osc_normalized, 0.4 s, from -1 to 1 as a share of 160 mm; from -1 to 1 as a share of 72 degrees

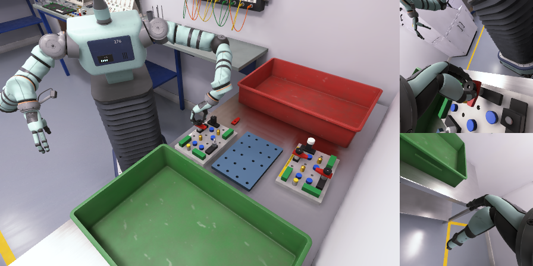R 509 -291 192, 0 0 -100, 100 0 0, 81, tips 13 -10 103, 18 89 104, 3 90 105. L 473 301 78, 1 0 -100, 7 100 0, 20, tips 13 -23 104, 20 -55 105, 5 -56 106. Base. Camera 1290 36 783, -71 23 -67, 33 94 -3

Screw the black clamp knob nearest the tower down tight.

[-0.001, -0.002, 0.000, 0.000, 0.000, 0.000, -1.00, 0.000, 0.000, 0.000, 0.000, 0.000, 0.000, 0.000, 0.000, 0.000, 0.004, -0.003, -0.001, -0.002, 0.000, -0.191, 0.49, 0.000, 0.097, 0.025, 0.007, -0.049, 0.012, 0.002, -0.063, 0.020, 0.000, 0.000, 0.000]
